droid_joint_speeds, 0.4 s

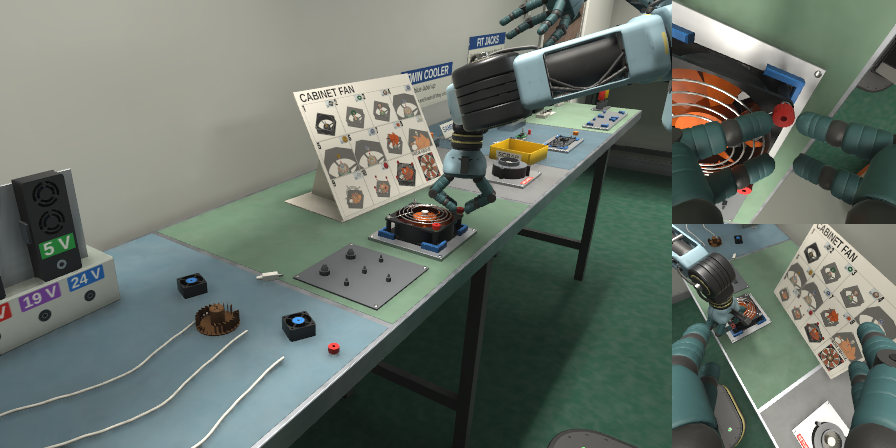R joints 48 75 -23 135 97 -62 89, 433 -147 387, 50 63 -60, 82 -57 9, 112, tips 19 -66 131, 19 66 131, -19 66 131, -19 -66 131. L joints 71 34 -93 99 -108 87 -90, 428 129 52, -5 12 -99, -92 -39 0, 14, tips 19 15 109, 19 -15 109, -19 -14 109, -19 15 109. Torso joints 783. Base. Camera 25 1089 462, 55 -74 -39, -80 -60 0

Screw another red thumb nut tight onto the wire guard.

[0.00, 0.00, 0.00, 0.00, 0.00, 0.00, 0.00, 0.00, 0.000, 0.000, 0.000, 0.000, 0.000, 0.000, 0.000, 0.000, 0.000, 0.000, 0.000, 0.000, -0.21, 0.03, 0.27, -0.03, 0.10, -0.01, 2.06, 0.87, 0.000, 0.000, 0.000, 0.000, 0.000, 0.000, 0.000, 0.000, 0.000, 0.000, 0.000, 0.000, 0.000, 0.000, 0.000, 0.000]
